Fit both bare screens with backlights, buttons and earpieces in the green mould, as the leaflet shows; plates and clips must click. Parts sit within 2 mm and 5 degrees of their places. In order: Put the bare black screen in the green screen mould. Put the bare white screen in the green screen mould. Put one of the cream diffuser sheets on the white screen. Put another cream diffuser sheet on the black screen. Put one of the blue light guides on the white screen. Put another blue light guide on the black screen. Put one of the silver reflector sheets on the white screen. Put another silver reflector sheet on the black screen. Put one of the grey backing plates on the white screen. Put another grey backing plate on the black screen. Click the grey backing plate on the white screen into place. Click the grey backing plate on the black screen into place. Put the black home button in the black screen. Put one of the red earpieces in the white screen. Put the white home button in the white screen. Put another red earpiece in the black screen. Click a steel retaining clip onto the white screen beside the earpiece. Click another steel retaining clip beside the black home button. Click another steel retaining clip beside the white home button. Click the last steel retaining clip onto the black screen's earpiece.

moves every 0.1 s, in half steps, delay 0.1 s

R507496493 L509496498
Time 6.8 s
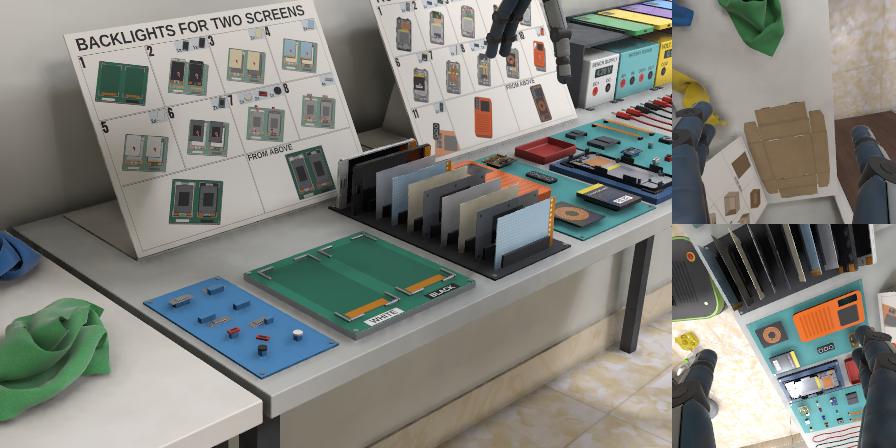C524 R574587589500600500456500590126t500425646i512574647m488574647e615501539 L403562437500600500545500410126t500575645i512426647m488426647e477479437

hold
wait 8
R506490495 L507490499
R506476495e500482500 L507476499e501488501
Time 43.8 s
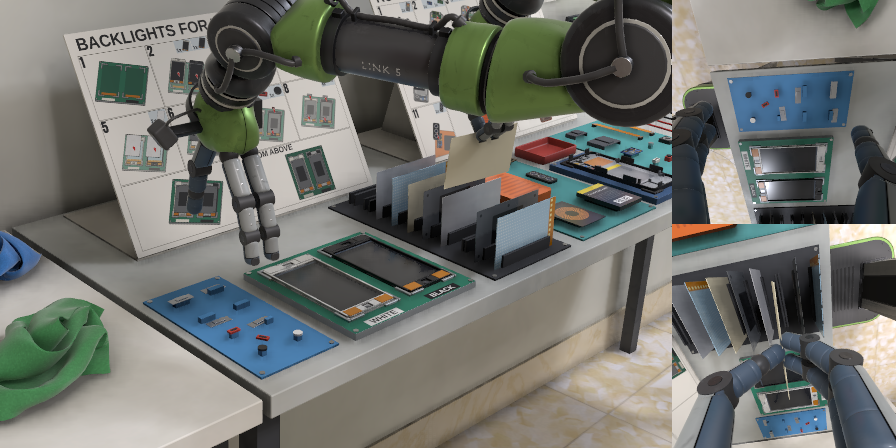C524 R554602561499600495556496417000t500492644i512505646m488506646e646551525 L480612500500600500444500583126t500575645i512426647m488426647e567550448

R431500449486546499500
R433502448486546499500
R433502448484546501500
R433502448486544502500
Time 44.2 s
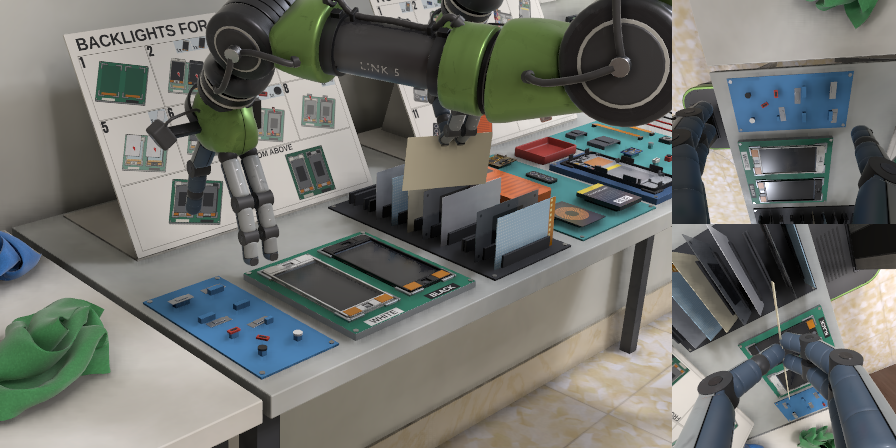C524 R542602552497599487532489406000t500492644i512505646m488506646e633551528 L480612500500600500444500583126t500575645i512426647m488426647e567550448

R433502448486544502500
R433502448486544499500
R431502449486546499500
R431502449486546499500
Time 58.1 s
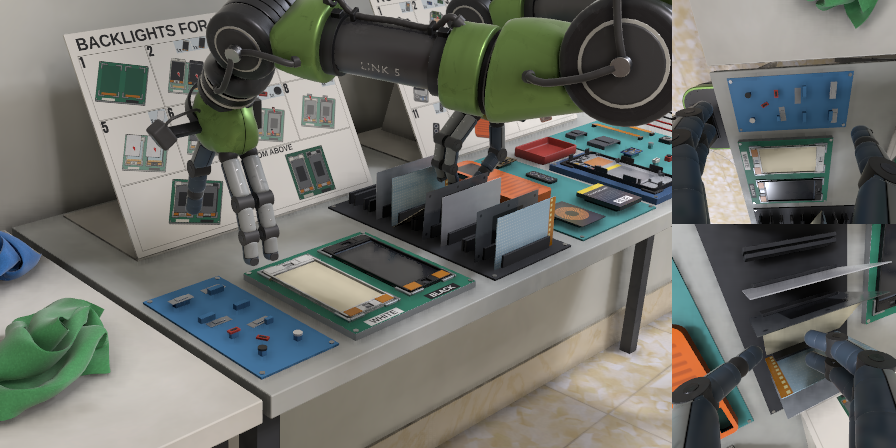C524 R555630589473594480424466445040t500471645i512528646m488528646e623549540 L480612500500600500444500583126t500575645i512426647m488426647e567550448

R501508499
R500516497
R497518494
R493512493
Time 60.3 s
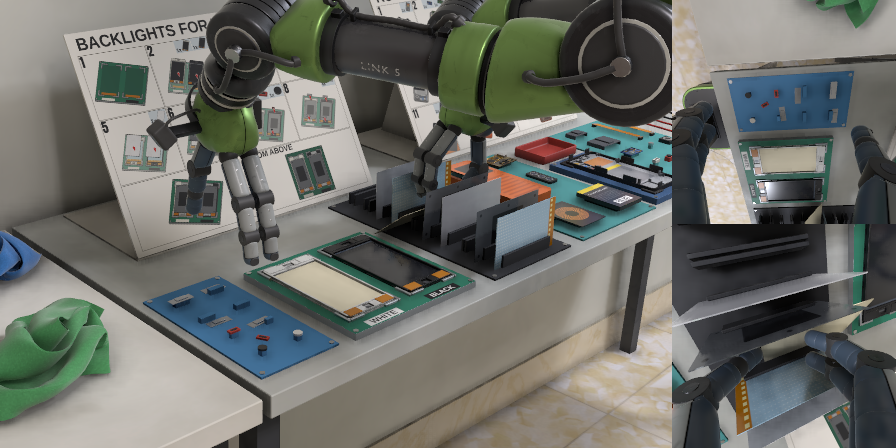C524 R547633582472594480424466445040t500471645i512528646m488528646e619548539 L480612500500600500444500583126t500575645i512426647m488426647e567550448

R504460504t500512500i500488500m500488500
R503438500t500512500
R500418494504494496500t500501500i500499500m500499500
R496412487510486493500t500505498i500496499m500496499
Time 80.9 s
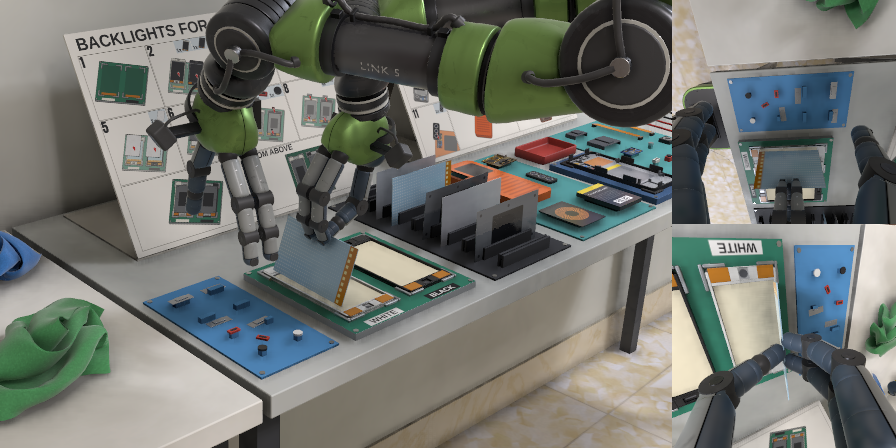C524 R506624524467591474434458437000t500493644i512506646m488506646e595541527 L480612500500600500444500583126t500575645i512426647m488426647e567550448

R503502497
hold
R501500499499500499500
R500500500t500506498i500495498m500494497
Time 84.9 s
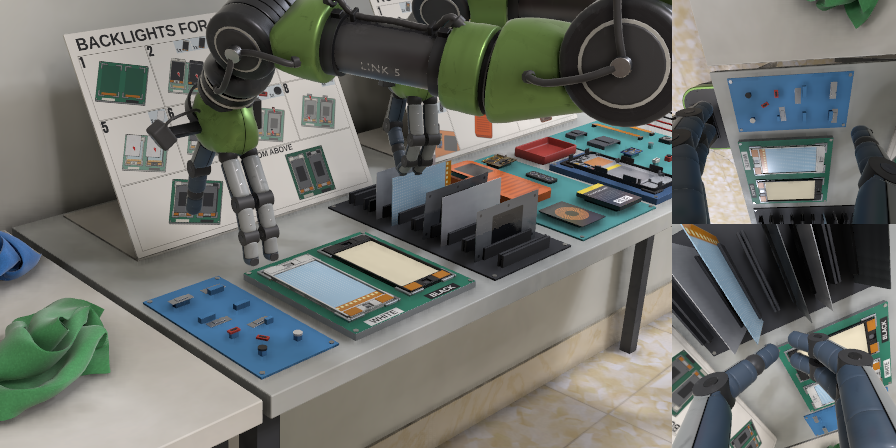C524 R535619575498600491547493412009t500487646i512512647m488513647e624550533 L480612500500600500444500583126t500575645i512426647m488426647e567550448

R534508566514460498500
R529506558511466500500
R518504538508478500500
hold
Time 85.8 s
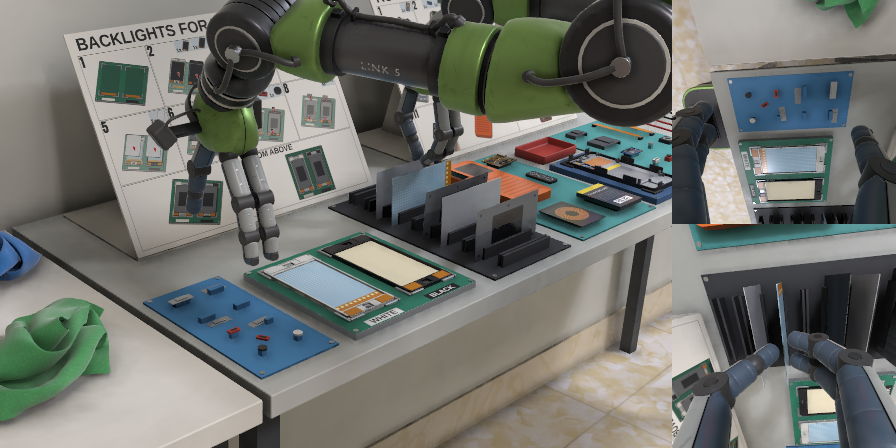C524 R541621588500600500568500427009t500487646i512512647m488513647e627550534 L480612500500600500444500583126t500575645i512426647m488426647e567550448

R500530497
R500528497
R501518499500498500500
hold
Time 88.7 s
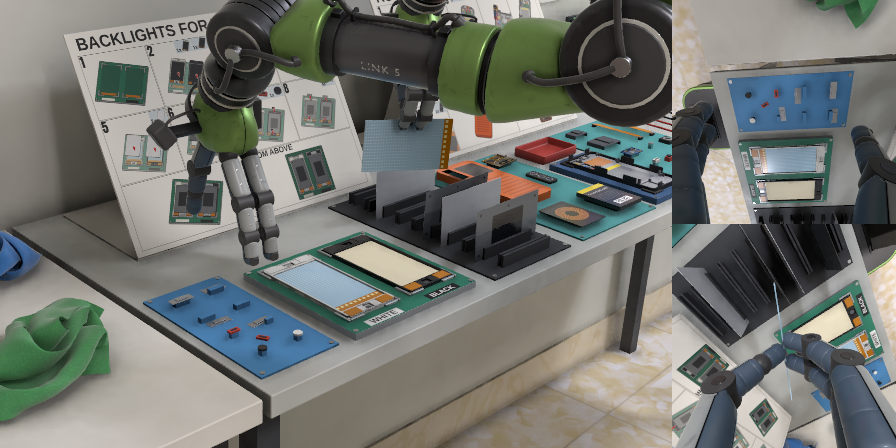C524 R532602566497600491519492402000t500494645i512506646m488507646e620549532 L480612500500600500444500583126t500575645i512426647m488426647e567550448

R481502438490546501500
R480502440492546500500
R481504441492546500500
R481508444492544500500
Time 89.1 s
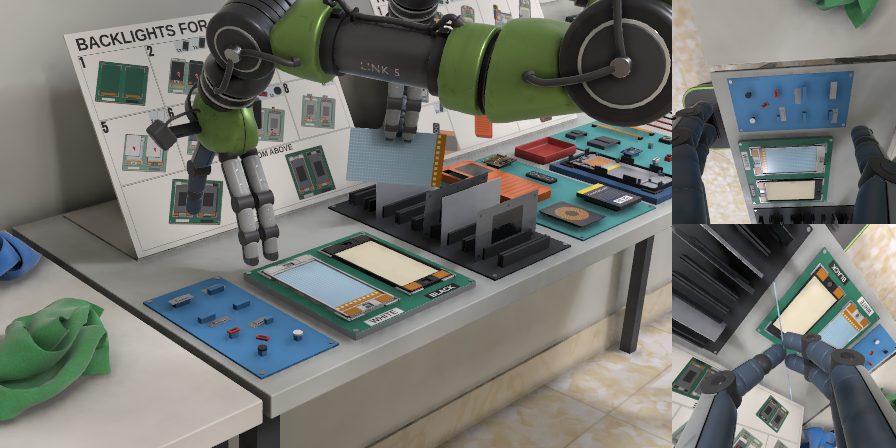C524 R528603556493599487492486401000t500494645i512506646m488507646e615548531 L480612500500600500444500583126t500575645i512426647m488426647e567550448

R482512446492544500500
R485518451490544501500
R486524456490546501500
R490534460489546500500
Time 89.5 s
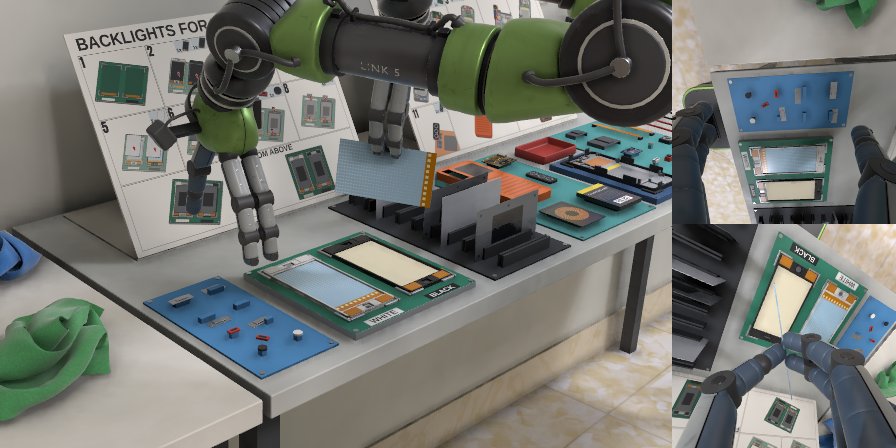C524 R525605547489598484467482408000t500494645i512506646m488507646e611547530 L480612500500600500444500583126t500575645i512426647m488426647e567550448

R490540466490546498500
R493548471492546500500
R495556477492544500500
R498558486493540501500
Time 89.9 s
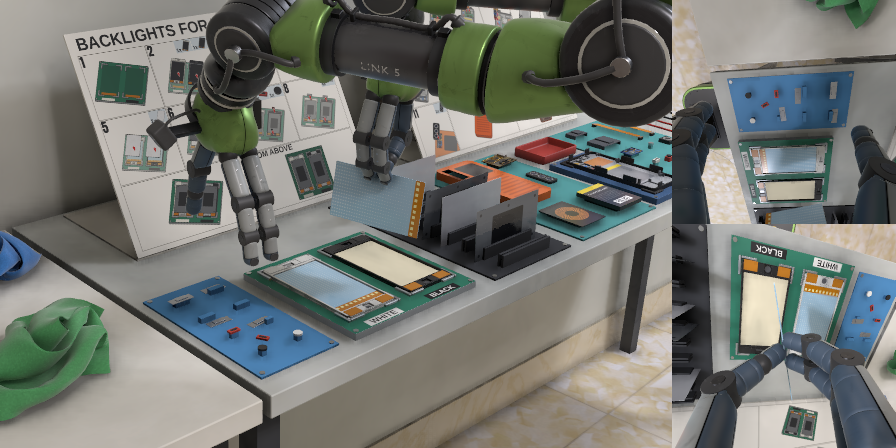C524 R523613541485597483443477421000t500494645i512506646m488507646e606545530 L480612500500600500444500583126t500575645i512426647m488426647e567550448

R500554492493534501500
R502536496496522501500
hold
R503504500
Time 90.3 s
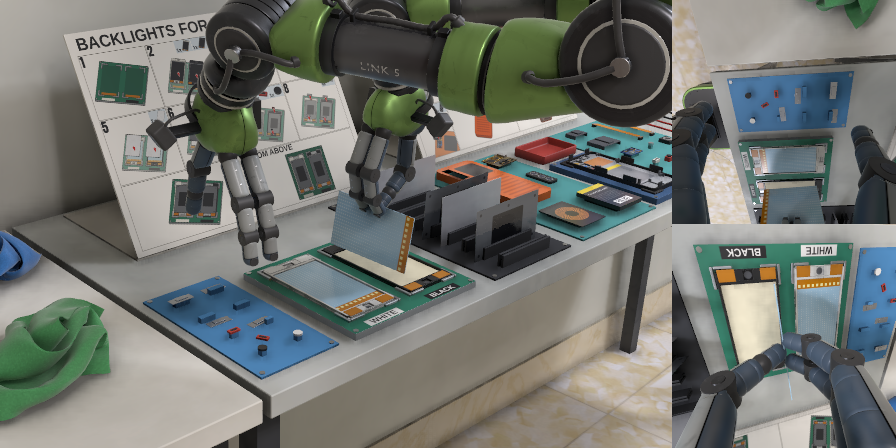C524 R522621539481597483430475434000t500494645i512506646m488507646e604544530 L480612500500600500444500583126t500575645i512426647m488426647e567550448

hold
hold
R506502500501504501500
R507506502503508503500
R507512502503508503500
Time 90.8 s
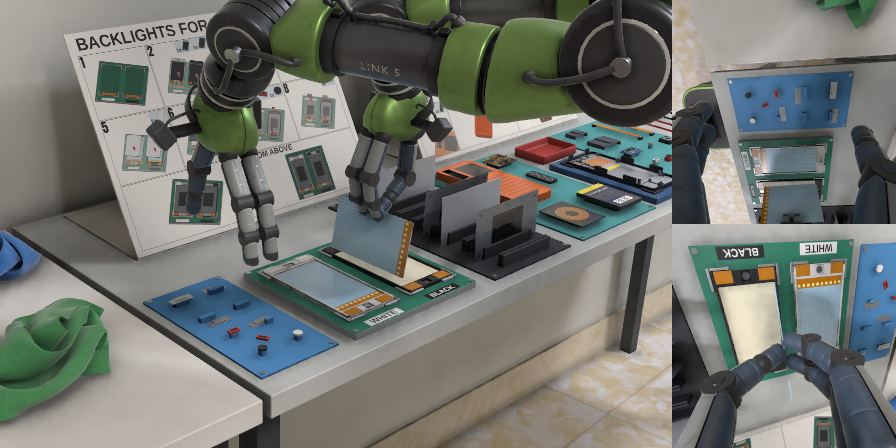C524 R522622539481597483429474435000t500494645i512506646m488507646e605545530 L480612500500600500444500583126t500575645i512426647m488426647e567550448

R506512500
R504510499
R503506497
R503502497
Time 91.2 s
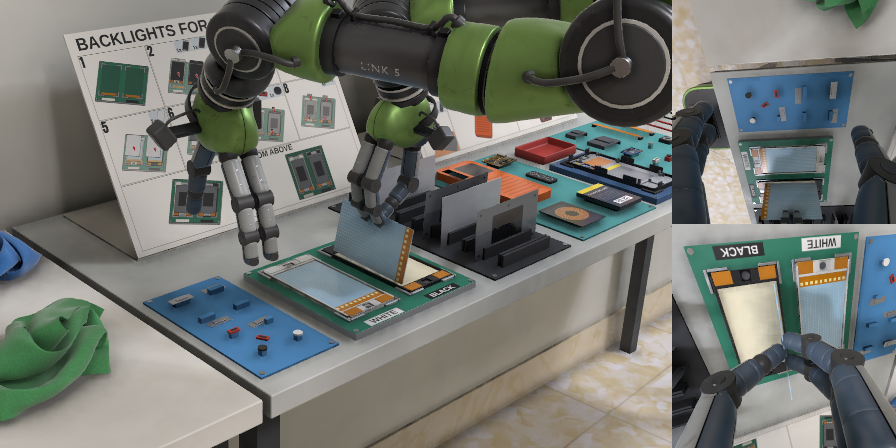C524 R523624540479597485427474437000t500494645i512506646m488507646e605545530 L480612500500600500444500583126t500575645i512426647m488426647e567550448

R503500497
R500500497497500500500
R499500499496500498500t500507497i500493497m500494497
R499500499499500499500t500502499i500498499m500498499
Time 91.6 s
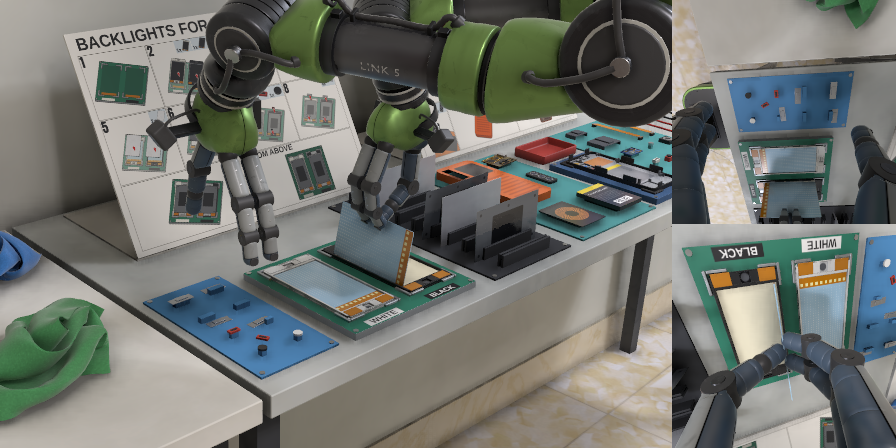C524 R523624539480597484427474437000t500494645i512506646m488508646e605545530 L480612500500600500444500583126t500575645i512426647m488426647e567550448

R501498499501500501500t500499500i500501500m500501500
R510500505t500498500i500502500m500502500
R519506512t500497500i500503500m500503500
R527516521t500496500i500504500m500504500
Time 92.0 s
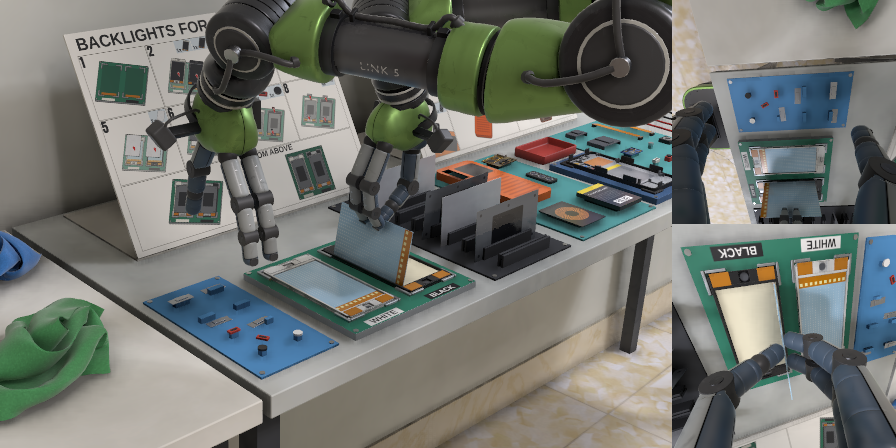C524 R523625540479597484427474437001t500491645i512509647m488510646e606545530 L480612500500600500444500583126t500575645i512426647m488426647e567550448

R532528525t500488500i500512500m500512500
R530538527t500487500i500512500
R526544522
R519544518
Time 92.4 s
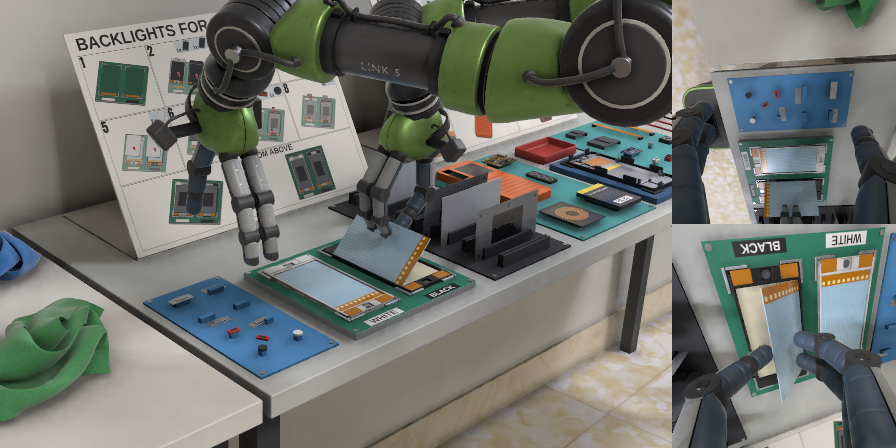C524 R528630544479596484427474437025t500478645i512520647m488520646e608546531 L480612500500600500444500583126t500575645i512426647m488426647e567550448

R512540510
R510526507
R508514506
R511506506
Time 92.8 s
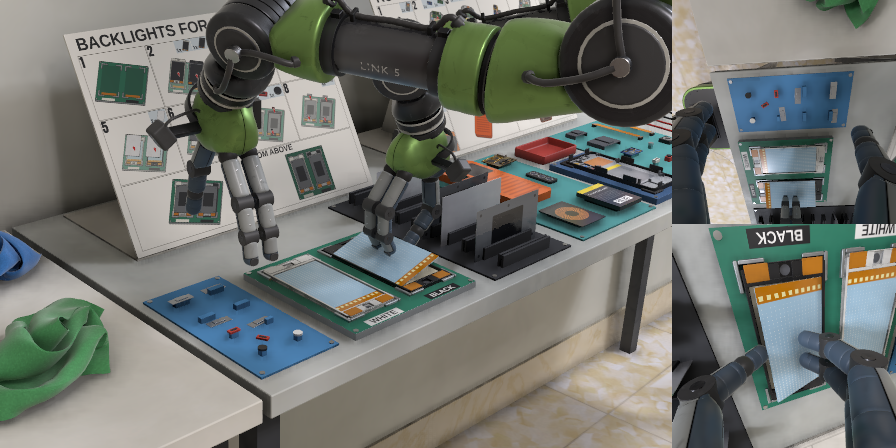C524 R530636546479596484427474437028t500477645i512522647m488522646e608546532 L480612500500600500444500583126t500575645i512426647m488426647e567550448

R511500506500498500500
R510476507503488500500
R508450506506476500500t500503500i500496500m500497500
R508430506507464499500t500510500i500495500m500491500
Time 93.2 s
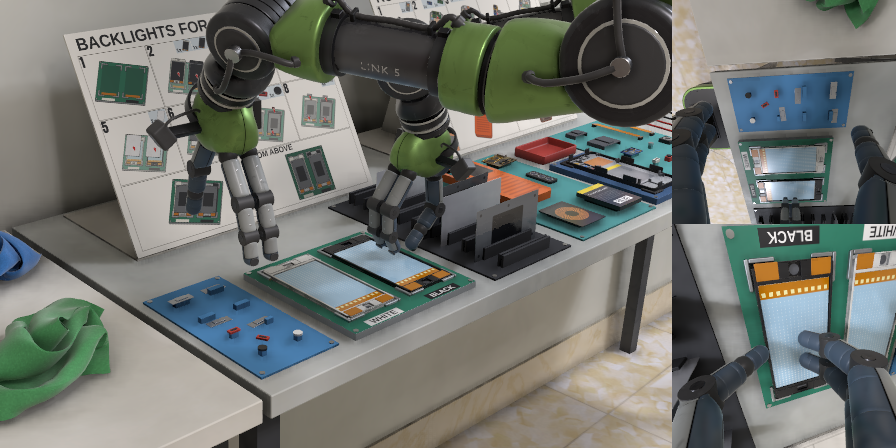C524 R531633547480597484431475432027t500477645i512521647m488521646e611547532 L480612500500600500444500583126t500575645i512426647m488426647e567550448

R508424506507458499500t500504500i500495500m500496500
R511432509509454498500t500504500i500495500m500496500
R514442512510454499500i500498500m500499500
R521458516510454499500t500503499i500498499m500498499
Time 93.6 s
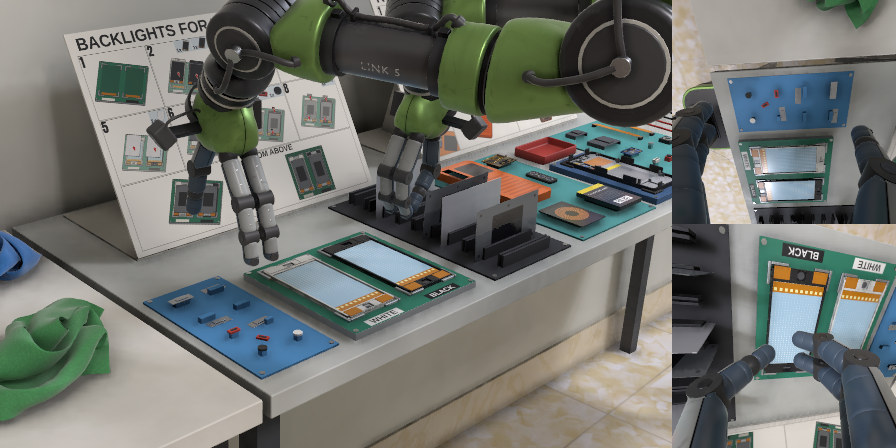C524 R532621549485598484450479416015t500484645i512515647m488515646e616548530 L480612500500600500444500583126t500575645i512426647m488426647e567550448

R523468519508454500500t500502500i500497500m500498500
R526478522507454499500t500502500i500498500
R527484524508454500500t500505498i500495498m500496499
R529490525510454499500t500500501i500499500m500501500
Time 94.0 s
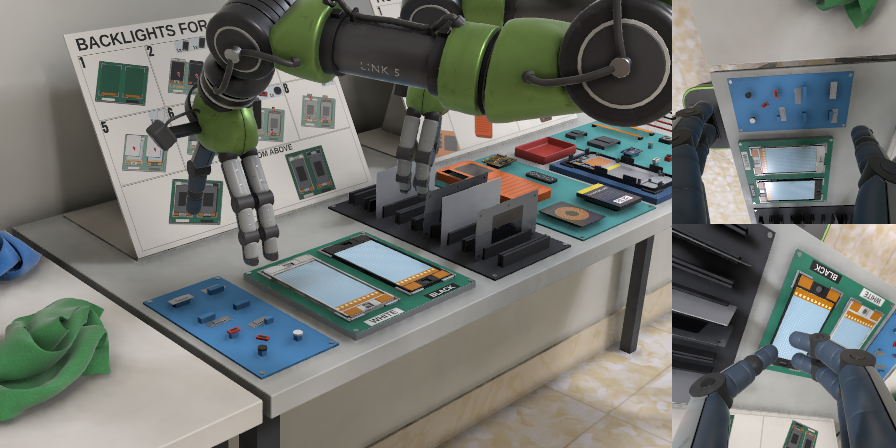C524 R536617552490598485475483405009t500487645i512512646m488513646e622550530 L480612500500600500444500583126t500575645i512426647m488426647e567550448

R530494527510454499500t500503499i500497499m500498499
R531500528510454499500t500498501i500501501m500500501
R533504530508454500500t500502499i500499500m500498500
R533506530508456500500t500498501i500501501m500500501
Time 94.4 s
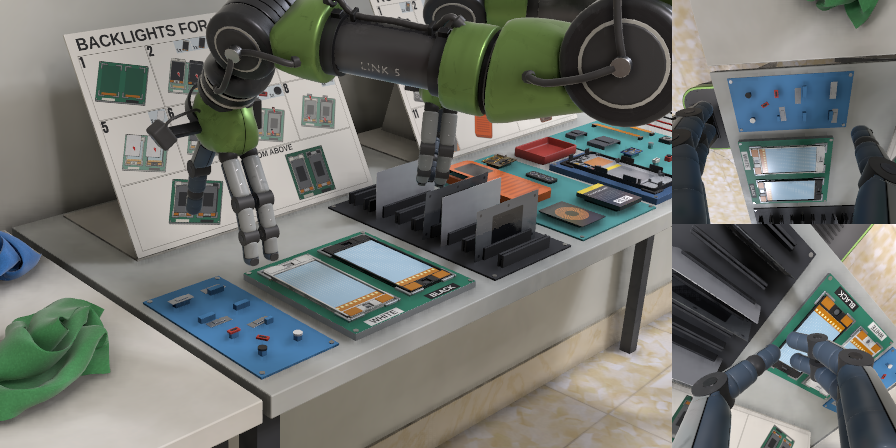C524 R541617557494599488502489401007t500488645i512511646m488512646e629550529 L480612500500600500444500583126t500575645i512426647m488426647e567550448

R533506530508456500500
R533508530508454500500
R534508531508454500500i500501500
R534508531510454499500
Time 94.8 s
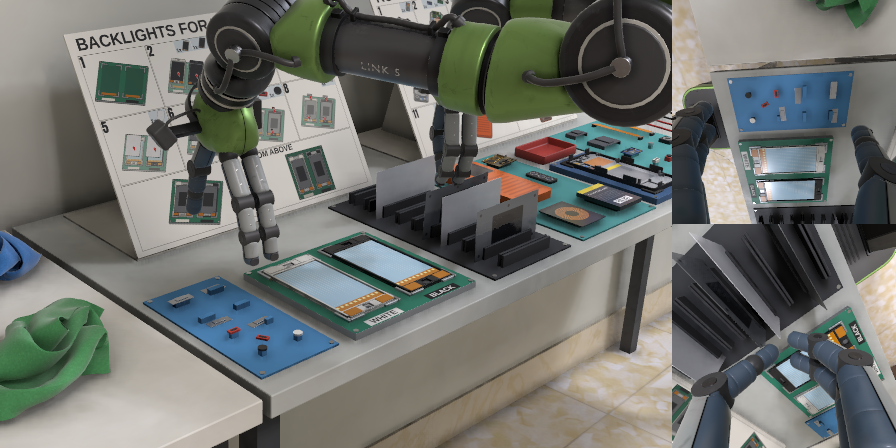C524 R547618562497600492528493404009t500486645i512512647m488513647e636551528 L480612500500600500444500583126t500575645i512426647m488426647e567550448

R533508530510454499500
R534508528510454499500
R534508528508456500500
R533506530508456500500
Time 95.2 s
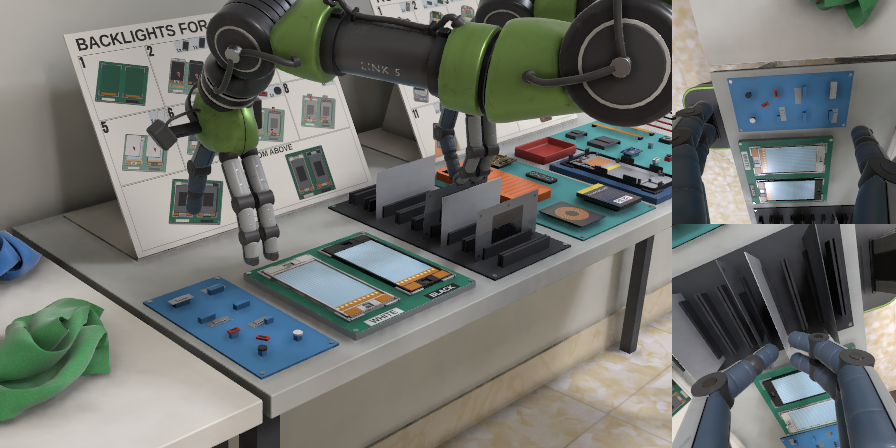C524 R552620568500600497553497415009t500486645i512513646m488513647e642551526 L480612500500600500444500583126t500575645i512426647m488426647e567550448

R531506528508460500500
R522504518506472500500
R512502510
hold
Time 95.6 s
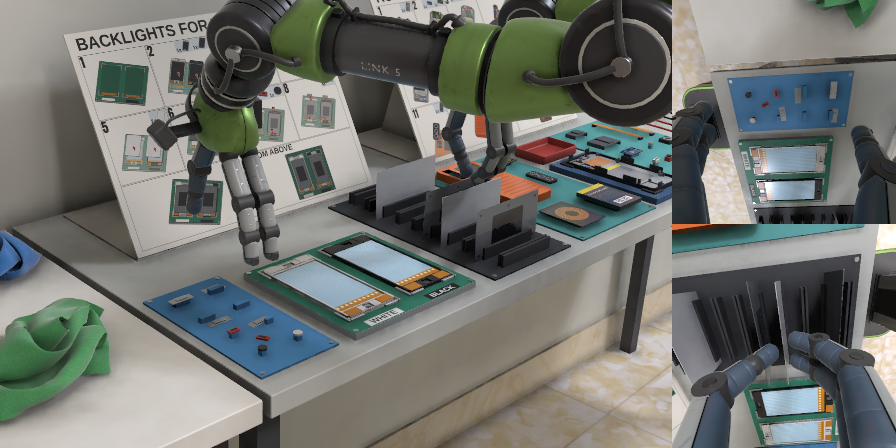C524 R556620571500600500568500426009t500486645i512513646m488513647e646551524 L480612500500600500444500583126t500575645i512426647m488426647e567550448

hold
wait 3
R503498497
R502500496500498500500
R502500496
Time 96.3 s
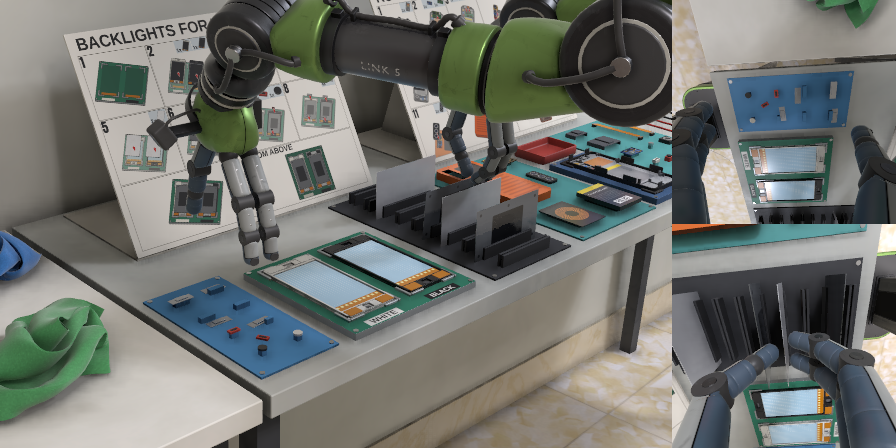C524 R556620572500600500568500426009t500486645i512513646m488513647e646551524 L480612500500600500444500583126t500575645i512426647m488426647e567550448

hold
hold
R500510500
R499522499500502500500
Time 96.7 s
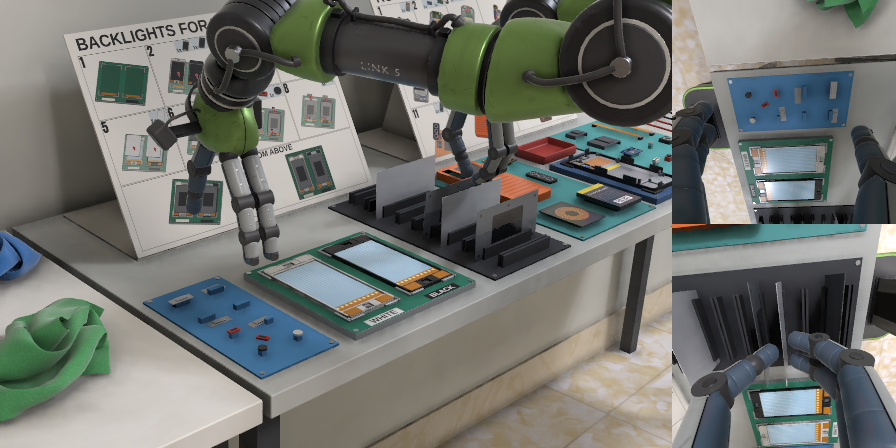C524 R556621571500600500568500427009t500486645i512513646m488513647e646551524 L480612500500600500444500583126t500575645i512426647m488426647e567550448

R499528499
R500526500
R500516500
hold
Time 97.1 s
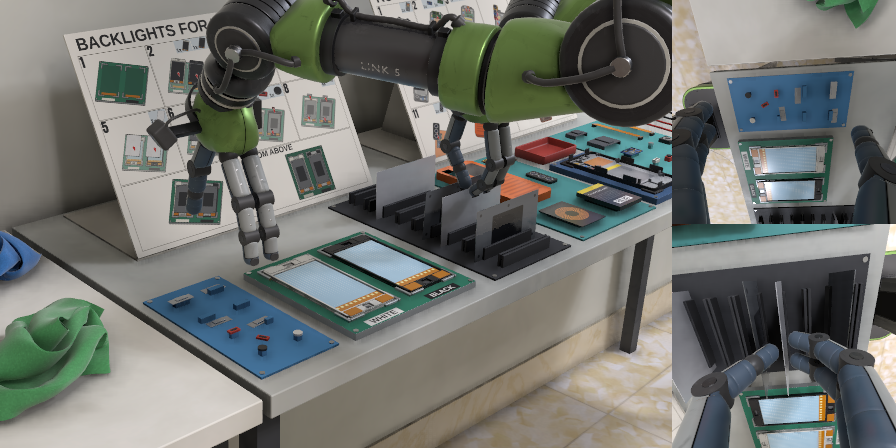C524 R556626571500600500568500426009t500486645i512513646m488513647e645551525 L480612500500600500444500583126t500575645i512426647m488426647e567550448

R501502499
Rt500504500i500496500m500496500
Rt500505500i500495500m500495500
Rt500505500i500495500m500495500
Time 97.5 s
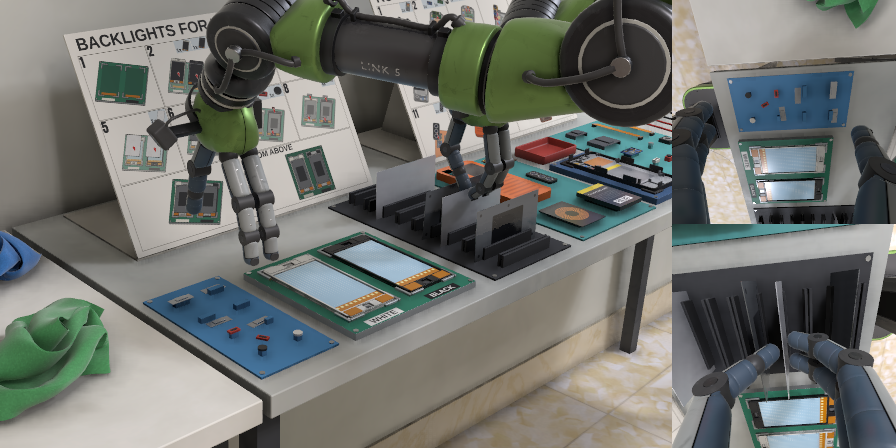C524 R556626571500600500568500426004t500489645i512510647m488510647e645551525 L480612500500600500444500583126t500575645i512426647m488426647e567550448

Rt500505500i500495500m500495500
R503494500t500501500i500499500m500499500
R503470500t500504498i500497498m500496498
R501440499t500508496i500494497m500494497
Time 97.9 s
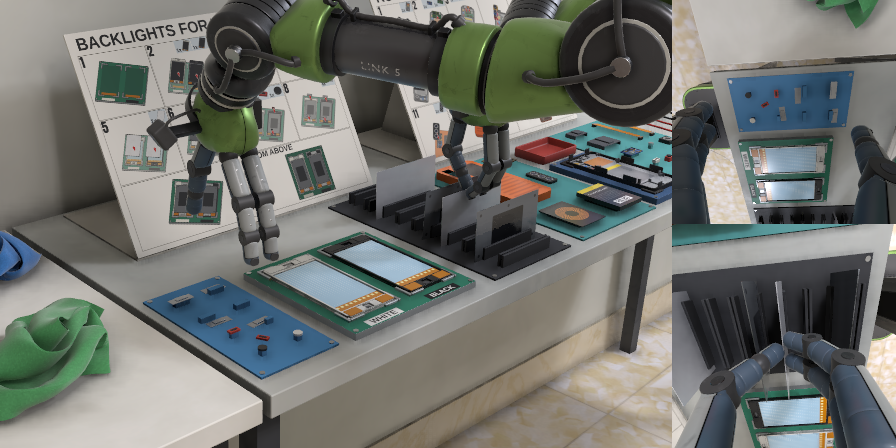C524 R556625571500600500568500426000t500492646i512507647m488507647e645551524 L480612500500600500444500583126t500575645i512426647m488426647e567550448

R500406497t500510495i500493497m500492497
R497386494500502500500
R482394481497514500500i500493497m500492497
R465416465492526500500
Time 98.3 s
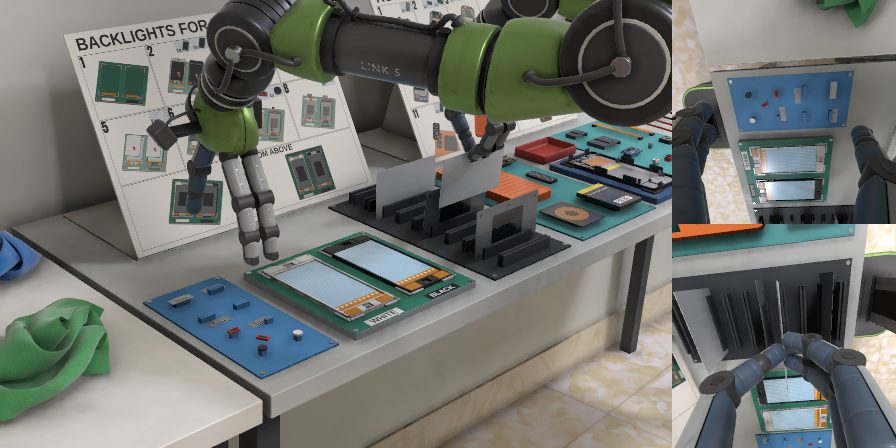C524 R555608570500600500566500425000t500493645i512507646m488506646e646551524 L480612500500600500444500583126t500575645i512426647m488426647e567550448

R450452451489538500500
R441478445486542499500
R439496442486544499500
R437500441484544501500
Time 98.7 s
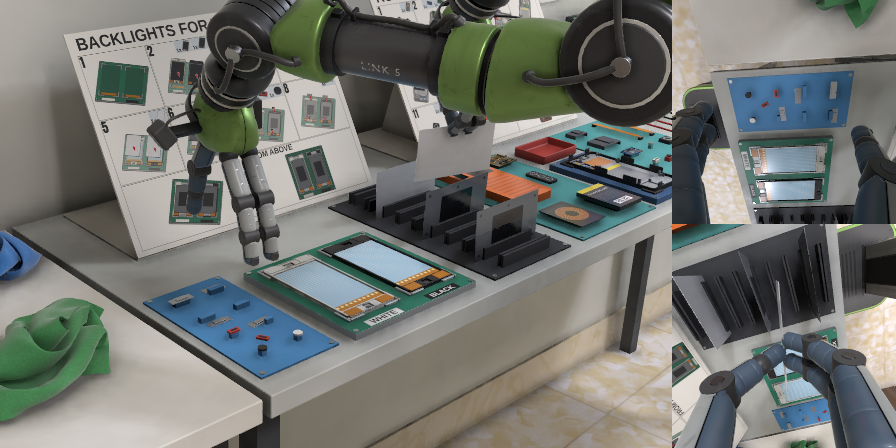C524 R545602562499600493547494412000t500493645i512507646m488506646e638551528 L480612500500600500444501583126t500575645i512426647m488426647e567550448

R439502439486546502500
R439502439486546502500
R440502441487546501500
R439502442486544499500
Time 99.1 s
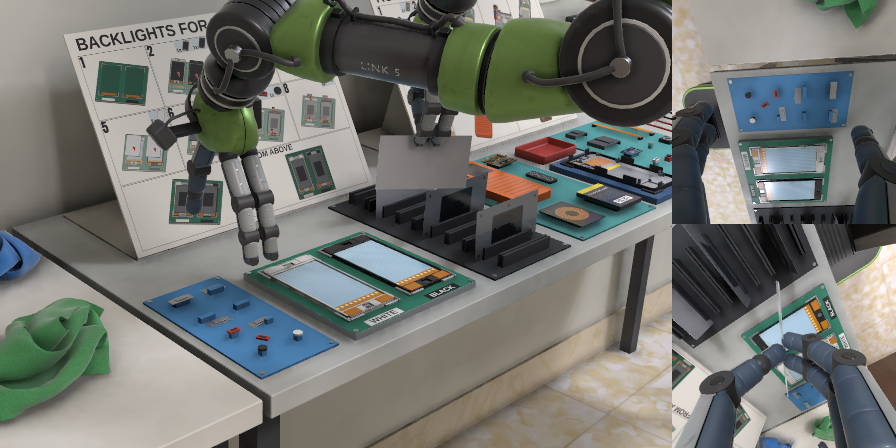C524 R535603552495599486522487403000t500493645i512507646m488506646e627550529 L480612500500600500444500583126t500575645i512426647m488426647e567550448

R439502442484544501500
R439502442484544501500
R440502441484544501500
R440502441486544502500
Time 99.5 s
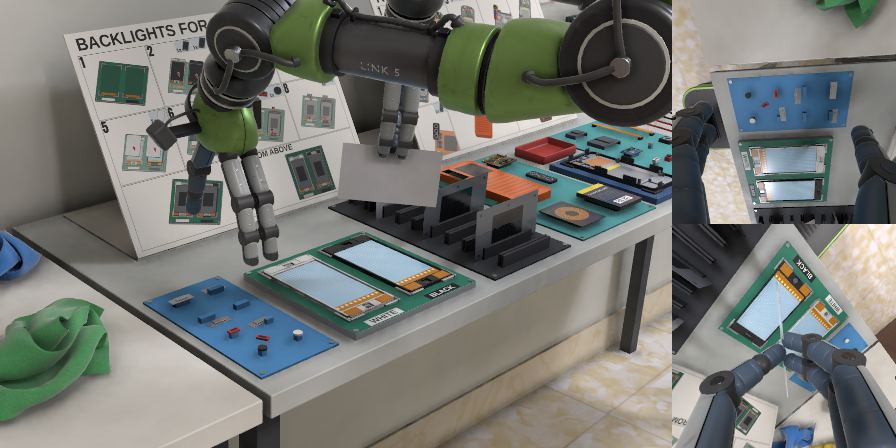C524 R524603542490597479497479402000t500493645i512507646m488506646e615548529 L480612500500600500444500583126t500575645i512426647m488426647e567550448

R441504442486544502500
R446508447484546501500
R452516451486546499500
R457524456486546499500
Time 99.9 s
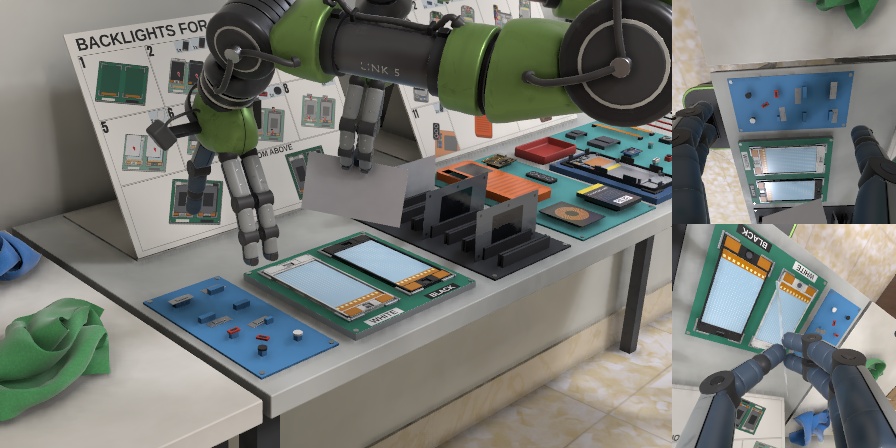C524 R513605532483595474471470409000t500493645i512507646m488506646e604545528 L480612500500600500444500583126t500575645i512426647m488426647e567550448

R463534463487544501500
R470542468486544502500
R478552476486544502500
R484558482486544502500
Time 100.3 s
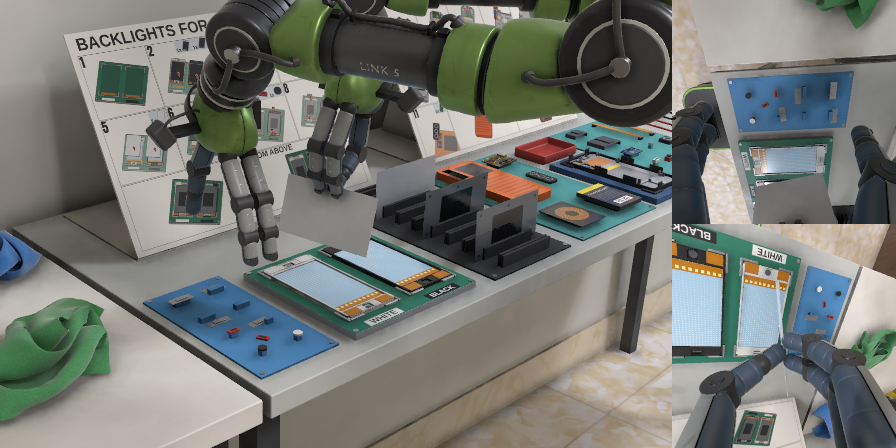C524 R507612526476593472449463422000t500493645i512507646m488506646e598542527 L480612500500600500444500583126t500575645i512426647m488426647e567550448

R492562488487540501500
R497556494487534501500
R500538497493522501500
hold
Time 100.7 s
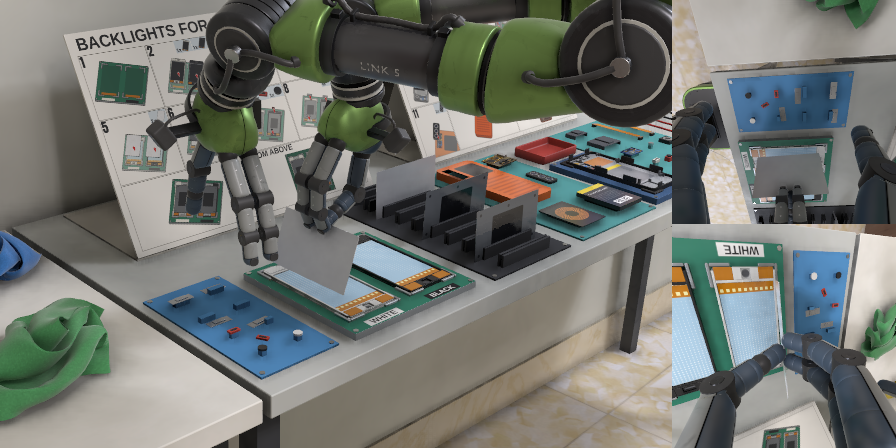C524 R506622525470591472434458437000t500493645i512507646m488506646e594540528 L480612500500600500444500583126t500575645i512426647m488426647e567550448

hold
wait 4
R503498503
hold
hold
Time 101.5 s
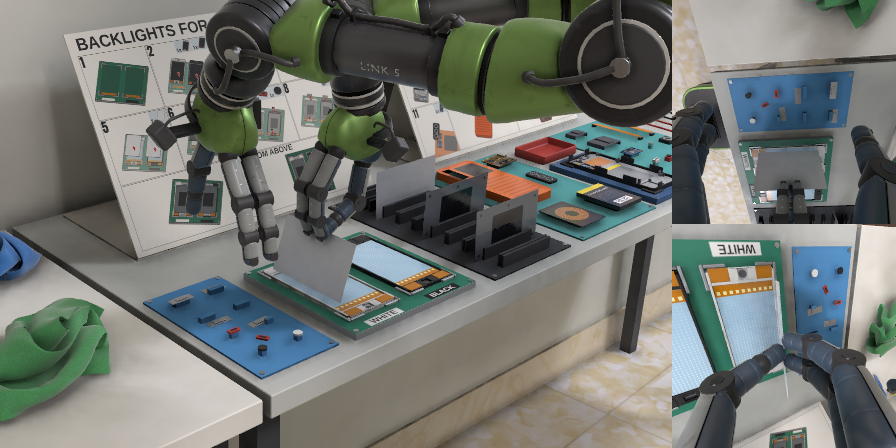C524 R505622525469591472433458438000t500493645i512507646m488506646e594540528 L480612500500600500444500583126t500575645i512426647m488426647e567550448

hold
R504502499501500501500
R507504499504498504500
R509508498
R507510499
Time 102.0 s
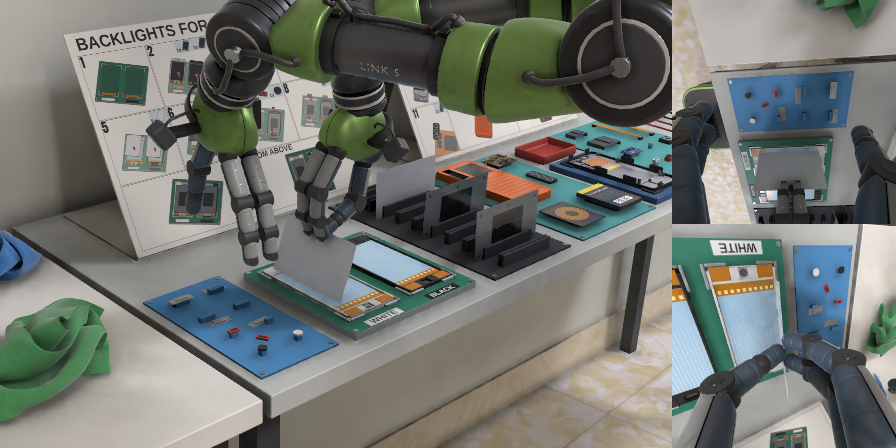C524 R506623525468591473434458437000t500493645i512507646m488506646e595541528 L480612500500600500444500583126t500575645i512426647m488426647e567550448

R504510499
R503508497
hold
R504500496
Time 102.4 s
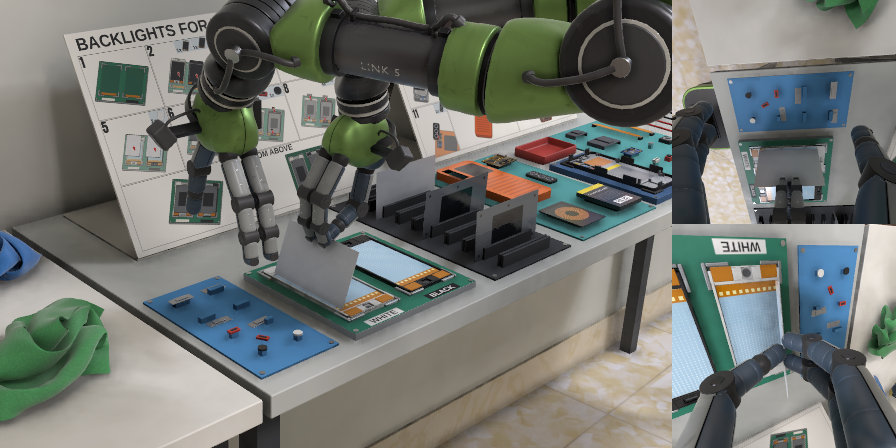C524 R506625524468591473435458437000t500493645i512507646m488506646e595540527 L480612500500600500444500583126t500575645i512426647m488426647e567550448

R503500497
R500500497499498499500t500506498i500494498m500494497
Rt500502499i500498499m500498499
R503498500500500500500t500499500i500501500m500501500
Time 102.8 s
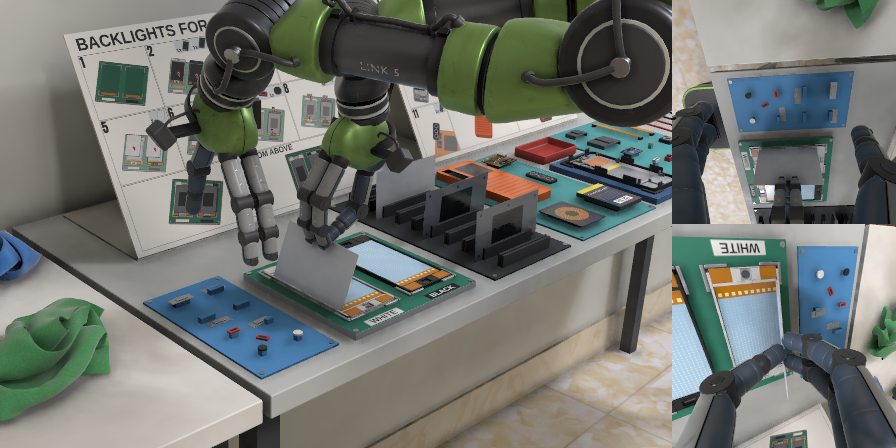C524 R506625524468591473435458437000t500493645i512507646m488506646e594540527 L480612500500600500444500583126t500575645i512426647m488426647e567550448

R511502506t500498500i500502500m500502500
R519506512t500497500i500503500m500503500
R523516517501500501500t500496500i500504500m500504500
R525522518t500488500i500512500m500513500
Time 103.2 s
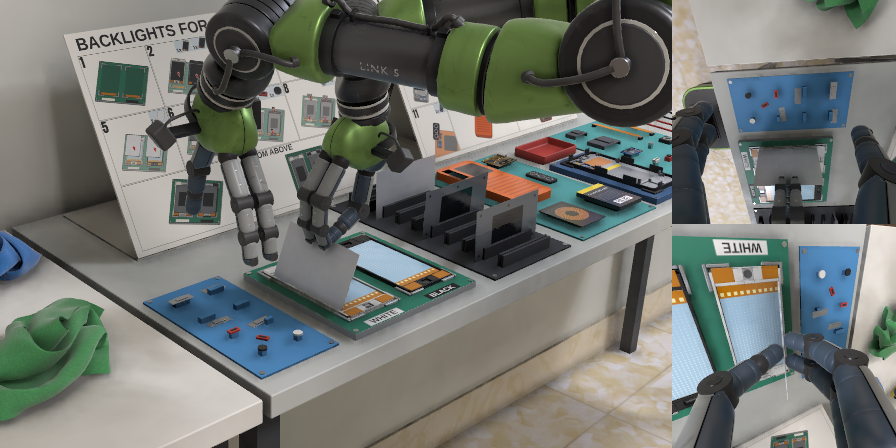C524 R507626525468591473435458437002t500490645i512509646m488509646e597541528 L480612500500600500444500583126t500575645i512426647m488426647e567550448

R522528518t500488500i500512500m500512500
R519534515
R514538512
R510536507m500502500
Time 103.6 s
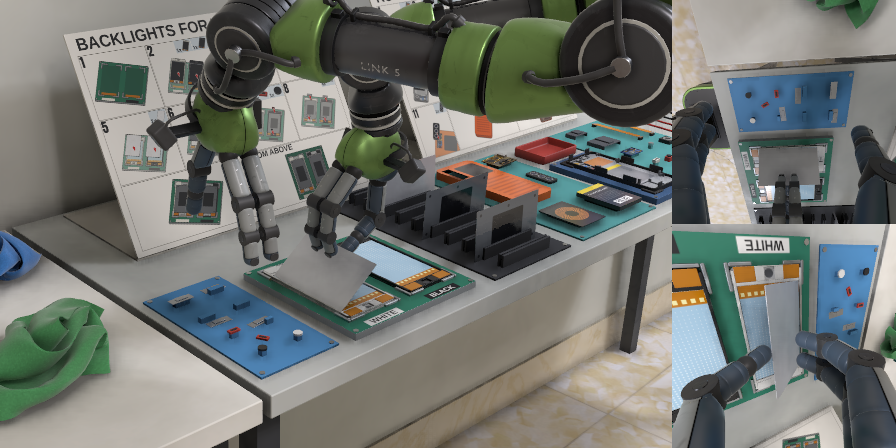C524 R511631528468591473435458436026t500478645i512521646m488520646e598542529 L480612500500600500444500583126t500575645i512426647m488426647e567550448

R508526506
R511514506
R512506508
R512498508500498500500
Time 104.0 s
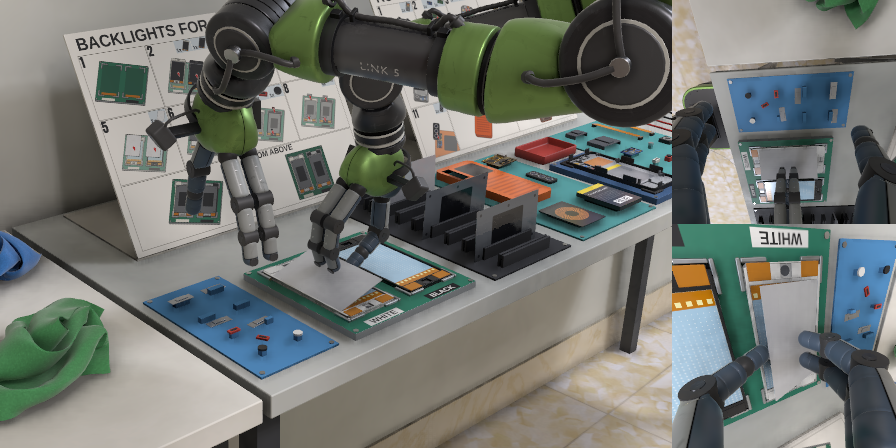C524 R512635529468591474435458436027t500477645i512522646m488522646e598542529 L480612500500600500444500583126t500575645i512426647m488426647e567550448

R510476507503488500500
R507450505507476499500t500503500i500497500m500496500
R505428506513464499500t500509500i500491500m500495500
R505420509513458499500t500504500i500496500
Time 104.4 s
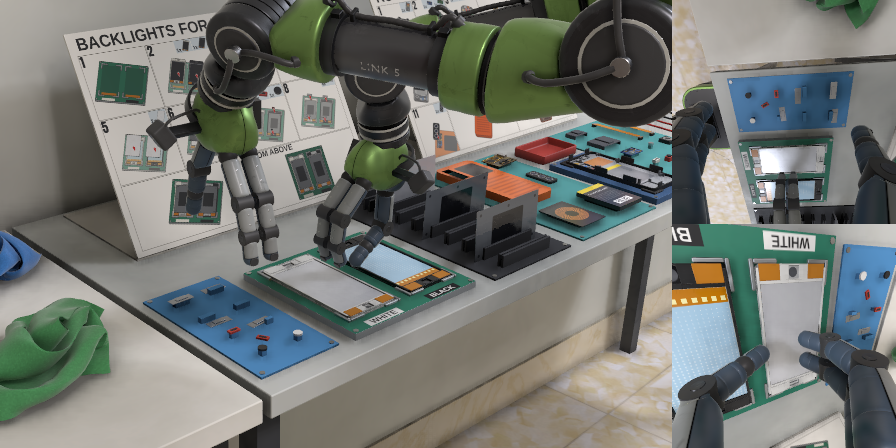C524 R513631530470592473441460430024t500479645i512520646m488520647e601543529 L480612500500600500444500583126t500575645i512426647m488426647e567550448

R511424517514456498500t500504500i500496500m500495500
R513434526514456498500t500503500i500496500m500495500
R517450536514456498500t500501500i500499500m500499500
R519462547513456499500t500504499i500496499m500497499
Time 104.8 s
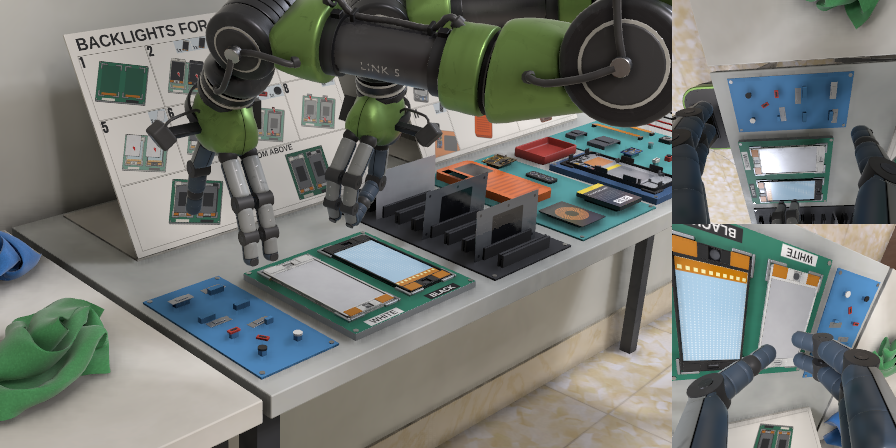C524 R515618534478594474460467414012t500485645i512514646m488514647e606545529 L480612500500600500444500583126t500575645i512426647m488426647e567550448

R522478559513456499500t500501500i500499500m500499500
R527490570516456499500t500504499i500497499m500496499
R529500576516456499500t500500501i500500501m500499501
R529504582516456499500t500502500i500498500m500498500
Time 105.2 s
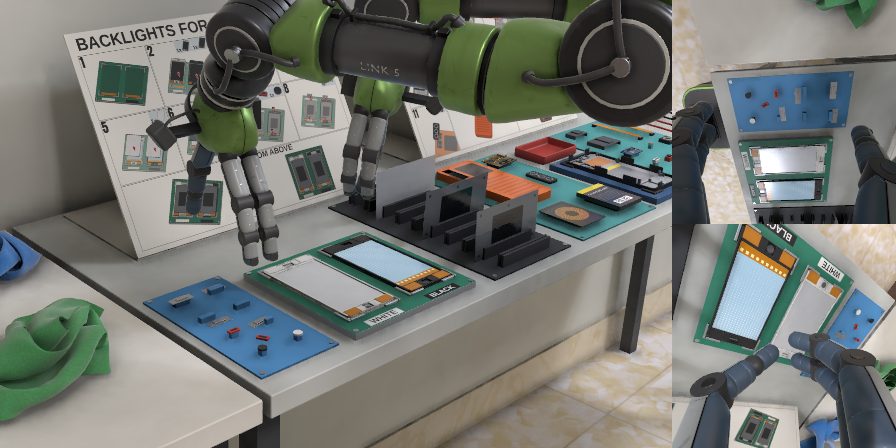C524 R518615544485596477484474405007t500488644i512512646m488512646e610546531 L480612500500600500444500583126t500575645i512426647m488426647e567550448

R531508583514454498500t500498501i500501501m500501501
R531508583516454499500
R532510582516456499500i500501500m500501500
R532510582516456499500
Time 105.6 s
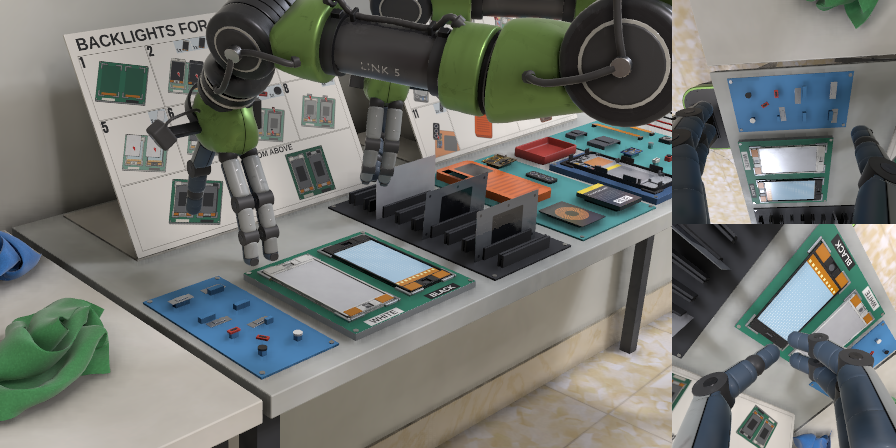C524 R523616558492598482510482402009t500487645i512513647m488512647e614548533 L480612500500600500444500583126t500575645i512426647m488426647e567550448

R531508583514456501500
R531508583514456501500
R531508583516456499500
R531508583516456499500
